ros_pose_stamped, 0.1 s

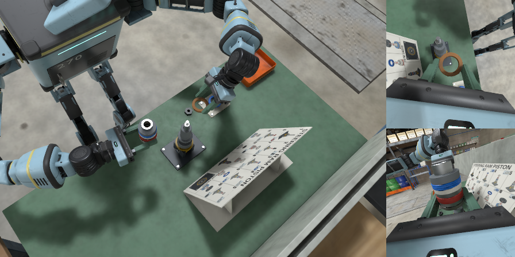R 506 9 1078, 18 98 0, 98 -18 -1, 53. L 513 220 1069, -17 -48 -86, -94 34 -1, 55. Camera 877 -201 1989, -30 33 -90, 61 78 8
right_pose: {position: {x: 0.5063, y: 0.0089, z: 1.0782}, orientation: {x: -0.544, y: -0.449, z: -0.543, w: 0.456}}
right_gripper: {position: 0.0534}
left_pose: {position: {x: 0.5134, y: 0.2203, z: 1.0690}, orientation: {x: 0.552, y: -0.791, z: 0.155, w: 0.214}}
left_gripper: {position: 0.0548}

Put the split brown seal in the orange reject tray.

right_pose: {position: {x: 0.5062, y: 0.0085, z: 1.0792}, orientation: {x: -0.543, y: -0.449, z: -0.543, w: 0.456}}
right_gripper: {position: 0.0437}
left_pose: {position: {x: 0.4963, y: 0.2772, z: 1.0495}, orientation: {x: 0.577, y: -0.773, z: 0.161, w: 0.209}}
left_gripper: {position: 0.0468}
